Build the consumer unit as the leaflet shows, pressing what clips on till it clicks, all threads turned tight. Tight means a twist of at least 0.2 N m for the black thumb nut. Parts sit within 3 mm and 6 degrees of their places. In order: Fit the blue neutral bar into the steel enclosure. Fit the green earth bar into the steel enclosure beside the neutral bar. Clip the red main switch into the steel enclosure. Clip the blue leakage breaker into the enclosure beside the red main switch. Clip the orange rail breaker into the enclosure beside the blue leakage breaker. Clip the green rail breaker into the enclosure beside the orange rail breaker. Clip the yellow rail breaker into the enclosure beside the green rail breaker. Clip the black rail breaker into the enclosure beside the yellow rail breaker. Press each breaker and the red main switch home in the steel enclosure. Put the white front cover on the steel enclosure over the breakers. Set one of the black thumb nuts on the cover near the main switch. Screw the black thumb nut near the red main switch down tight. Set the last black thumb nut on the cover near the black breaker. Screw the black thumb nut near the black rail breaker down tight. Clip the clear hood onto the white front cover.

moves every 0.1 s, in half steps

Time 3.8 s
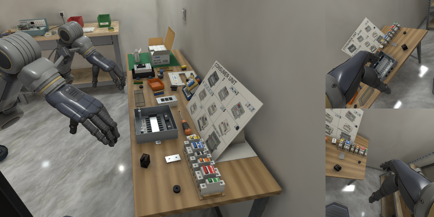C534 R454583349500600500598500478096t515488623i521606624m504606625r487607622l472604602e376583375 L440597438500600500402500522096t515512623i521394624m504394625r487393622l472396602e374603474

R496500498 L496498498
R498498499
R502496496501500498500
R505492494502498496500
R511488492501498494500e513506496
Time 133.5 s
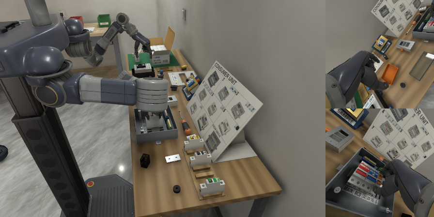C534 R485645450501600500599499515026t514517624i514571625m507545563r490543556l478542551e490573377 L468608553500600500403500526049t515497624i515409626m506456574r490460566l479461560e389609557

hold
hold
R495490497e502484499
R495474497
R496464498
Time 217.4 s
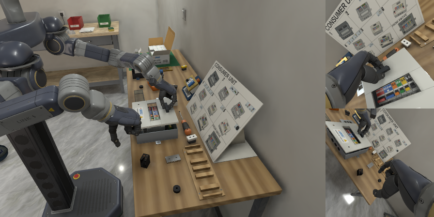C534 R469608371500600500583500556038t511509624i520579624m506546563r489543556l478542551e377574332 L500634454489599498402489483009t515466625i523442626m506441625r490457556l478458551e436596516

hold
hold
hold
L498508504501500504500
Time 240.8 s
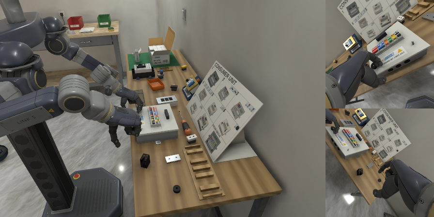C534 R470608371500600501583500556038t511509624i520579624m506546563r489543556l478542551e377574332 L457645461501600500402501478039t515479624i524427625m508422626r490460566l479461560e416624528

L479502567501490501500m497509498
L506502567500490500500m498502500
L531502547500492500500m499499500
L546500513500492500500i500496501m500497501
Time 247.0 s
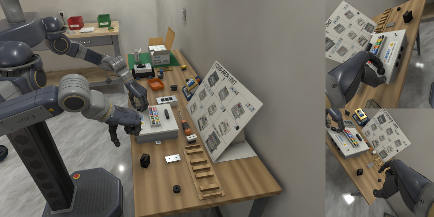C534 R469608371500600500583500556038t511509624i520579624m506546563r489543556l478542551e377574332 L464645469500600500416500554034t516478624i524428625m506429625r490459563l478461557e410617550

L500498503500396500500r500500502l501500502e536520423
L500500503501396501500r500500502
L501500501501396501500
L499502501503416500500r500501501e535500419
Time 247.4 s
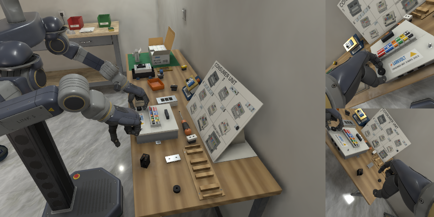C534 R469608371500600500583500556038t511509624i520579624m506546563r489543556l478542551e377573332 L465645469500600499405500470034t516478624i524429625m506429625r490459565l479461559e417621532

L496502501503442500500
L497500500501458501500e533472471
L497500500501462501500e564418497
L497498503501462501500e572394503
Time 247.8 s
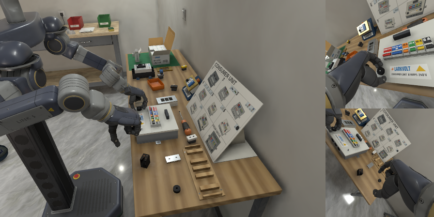C534 R469608371500600500583500556038t511509624i520579624m506546563r489543556l478542551e377573332 L465645468500600500422500437034t516478624i524429625m506429625r490460566l479461559e426612525

L498498504501452501500e563390487
L499500501499430501500e556384461
L499498501500422500500e541398450
L499496501500452500500
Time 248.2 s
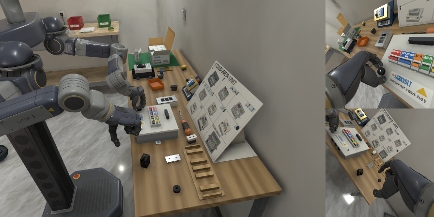C534 R469608371500600500583500556038t511509624i520579624m506546563r489543556l478542551e377574332 L465645469500600501460501409034t515478624i524429625m506429625r490460566l479461559e438589518

hold
L497500503499498501500
hold
hold
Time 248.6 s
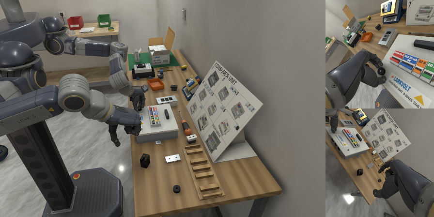C534 R469608372500600500583500556038t511509624i520579624m506546563r489543556l478542551e377573332 L465645469500600500466500406034t515478624i524429625m506429625r490460566l479461559e438588517

hold
hold
L499500501
hold
hold
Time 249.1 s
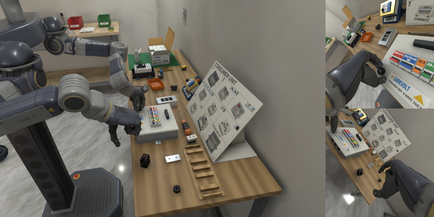C534 R469608371500600500583500556038t511509624i520579624m506546563r489543556l478542551e377574332 L465645469500600500466500406034t515478624i524429625m506429625r490460566l479461559e438588517

hold
Lt500498500i500501500m500502500
Lt500495500i500504500m500505500
hold
Lt500495500i500504500m500505500
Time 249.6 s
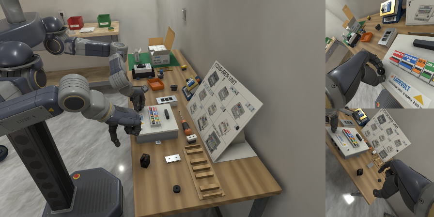C534 R469608371500600500583500556038t511509624i520579624m506546563r489543556l478542551e377574332 L465645469500600500466500406026t515474624i524432625m506433625r490460566l479461559e438588517

Lt500496500i500504500m500505500
Lt500496500i500504500m500505500
Lt500501500i500504501m500500499
Lt500498499i499500500m500502499
Lt500490497i499503499m500506498r500500499l500500499
Lt501484495i499506497m500509497r500500497l500500497
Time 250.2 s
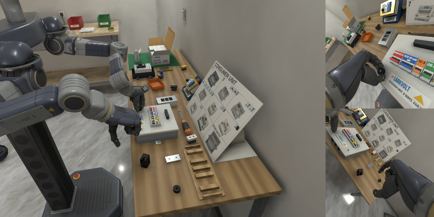C534 R469608371500600500583500556038t511509624i520579624m506546563r489543556l478542551e377574332 L465645469500600500466500406021t515471624i523435626m506435626r490460566l479461559e438588517

Lt501486496
Lr500500497l501500497
Lr500500497
Ll501499498
Lr500500497l500500498
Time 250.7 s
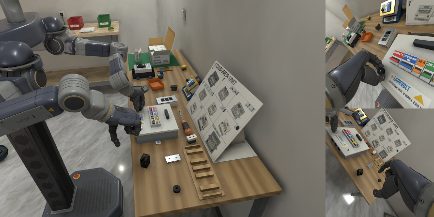C534 R469608371500600500583500556038t511509624i520579624m506546563r489543556l478542551e377574332 L465645469500600500466500406019t515470624i524436625m506436625r490460561l479460555e438588517

hold
Lr500499497l500500498
hold
hold
Lr499499499l500499499
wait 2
Lr500499499l500499499
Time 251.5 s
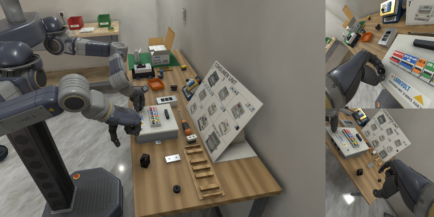C534 R469608371500600500583500556038t511509624i520579624m506546563r489543556l478542551e377574332 L465645469500600500466500406019t515470624i524436625m506436625r490458556l478458551e438588517

hold
hold
L497496500499536499500e507450517
L496496501499570499500e509416537
L497498503500582500500t500486496i499507498r500499500
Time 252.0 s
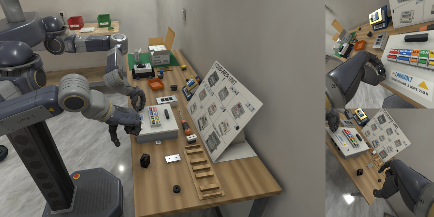C534 R469608372500600500583500556038t511509624i520579624m506546563r489543556l478542551e377573332 L465645469500600500437500422019t520470624i523435625m506437625r490458556l478458551e439579521

L498498501500584500500t497484495i499508498m500508497e492456555
L497498500500584500500t495482495i499509498m500509497e484476567
L496498501500584500500t493482494m500509496
L496498501499584499500t491482494e474476576
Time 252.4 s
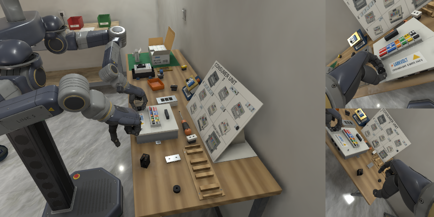C534 R469608372500600500583500556038t511509624i520579624m506546563r489543556l478542551e377573332 L465645469500600500403500475016t522468624i524436625m505437625r490457556l478458551e436573535

L496498501499578499500t490483494
L496498504500548500500
Lt487485494m501510496
hold
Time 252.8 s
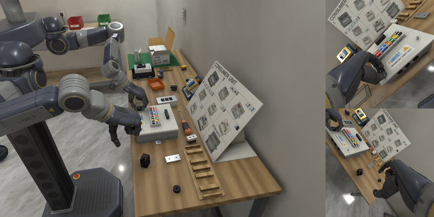C534 R470608371500600500583500556038t511509624i520579624m506546563r489543556l478542551e377574332 L465645469500600500400500503015t524466623i524437625m505437625r490457556l478458551e432570545

Lt485486494m501509496
L496498504500506500500
L496498504500536500500m501511495e484482527
L497498508501564501500
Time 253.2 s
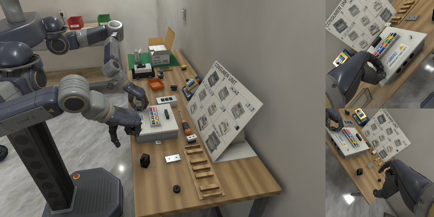C534 R470608371500600501583500556038t511509624i520579624m506546563r489543556l478542551e377573332 L464645467500600500402500522013t522465623i523440624m506435625r490457556l478458551e431568547

L498498513501578501500t487487495i500503499m500513495e466460549
L498498515500580500500e471444531
L500498516500562500500t496489496i499502499m500512496e482438510
L503498516500544500500e494436490
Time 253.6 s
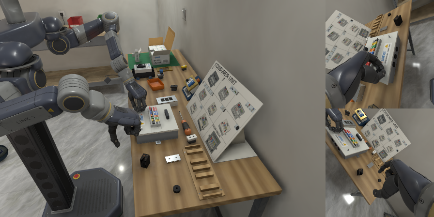C534 R469608371500600500583500556038t511509624i520579624m506546563r489543556l478542551e377574332 L463645467500600500427500568005t523458621i523443623m506435626r490457556l478458551e426558553

L505498514500536500500t495490496i499503499m500513495e498438480
L506498513500534500500e500464484
L506498513501534499500e493514514
L505498512501538499500e489570539
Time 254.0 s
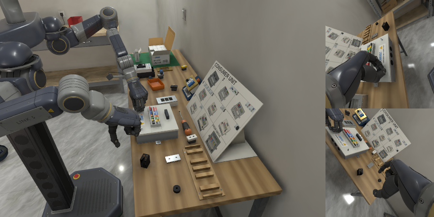C534 R469608371500600501583500556038t511509624i520579624m506546563r489543556l478542551e377574332 L464645468501600500449500586001t527456620i522443623m506437625r490457556l478458551e425553552

L505496512501540501500e486600544
L505496512500542503500i500504499m499512496e485604534
L505496512499530501500e489572518
L504496510500512500500e494530508
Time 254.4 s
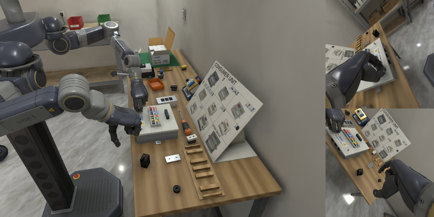C534 R469608371500600500583500556038t511509624i520579624m506546563r489543556l478542551e377573332 L464645468501600499472501596000t528453619i523442624m505438626r490457556l478458551e422571559

hold
L504498510501500501500
hold
Lt493496499
Lt493500500i499502499m501508496r500500501l500500501
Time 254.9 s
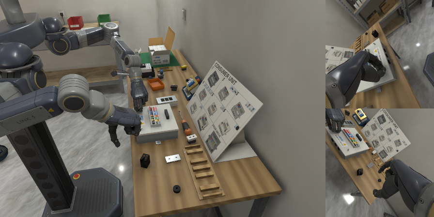C534 R469608371500600500583500556038t511509624i520579624m506546563r489543556l478542551e377574332 L464645468501600500473501596000t529453619i523442624m505438626r490457556l478458551e422573559

Lt491511503i500495500m501500498r500501502l501501504
Lt489522505i501488502m501492500r500502505l501502506
Lt489526505i501487502m501490500r500502508l501502506
Lt487529505m500491500
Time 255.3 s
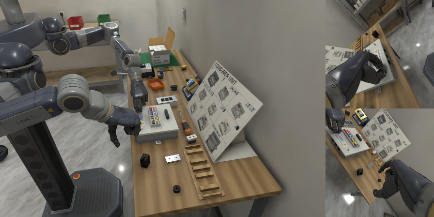C534 R469608371500600501583500556038t511509624i520579624m506546563r489543556l478542551e377574332 L464645468501600500473500596024t524469623i524430626m506430625r490460563l479461558e422572559

Lt485527503m500496500r500501504l500501502
Lt492509500r500500502l500500502
L497498500t498498500l500500501
Lt502494500
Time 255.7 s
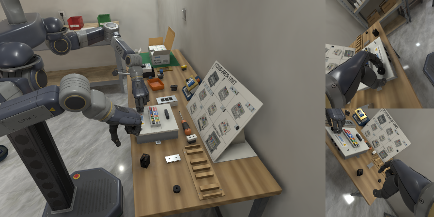C534 R470608372500600500583500556038t511509624i520579624m506546563r489543556l478542551e377574332 L465645469500600500473500596040t513483624i524428626m506427625r490460566l479461559e422573560

hold
hold
hold
hold
Rt500499500i500502501m500500501
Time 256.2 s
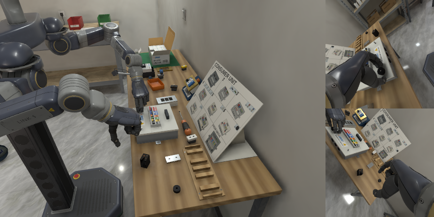C534 R469608371500600500583500556038t511509624i520579624m506546563r489543556l478542551e377574332 L465645469500600500473500596037t515479624i524428626m506427625r490460566l479461559e422573560

Rt501494501i501506502m500497513r500500501
Rt503488501i502514502m499508543r500499502l500500501
Rt504488501i503521500m499536557r500498506l501498503
Rt504487499i503515499m501560544r500498508l501497506
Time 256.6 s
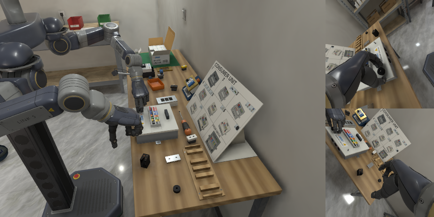C534 R469608371500600500583500556062t513498625i522596627m505553607r490542559l478542552e377574332 L465645469500600500473500596037t515479624i524428626m506427625r490460566l479461559e422573560

Rt502490498i502508498m501545518l501498506
Ri501504499m501522502r500499503
Rm500512499r500500502
Rr500500501l500500502
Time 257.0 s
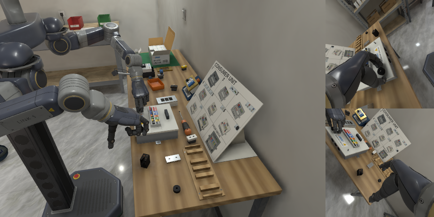C534 R469608371500600500583500556096t515488623i523603625m506601625r490540565l479539558e377574332 L465645469500600500473500596037t515479624i524428626m506427625r490460566l479461559e422573559

R499498501t500506501i500499500m500497500
R511508498t500516501i500489500m500488500 L497482503
R532518493500498500500t500516501i500490500m500488500 L497460503
R553530488500496500500t500513500i500492499m500488500e554510501 L493440514500496500500
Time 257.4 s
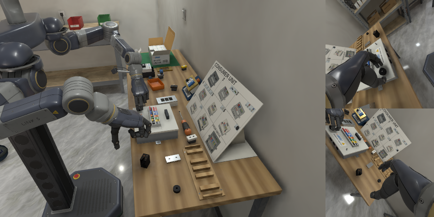C534 R471609371500600501582500557081t515499624i523595626m506596625r490541566l478539560e381575331 L464642469500600500473500596037t515479624i524428626m506427625r490460566l479461559e422571560

R570540483500494500500t500514500i500491499m500488500e566514503 L490428531500492500500
R579546481499494499500t500513500i500489500m500488500e576520508 L484436557500484500500
R583548480499494499500t500506500i500488500m500489500e577522512 L477452579500478500500
R583550480499494499500t500503500i500495500m500495500 L473466593500474500500
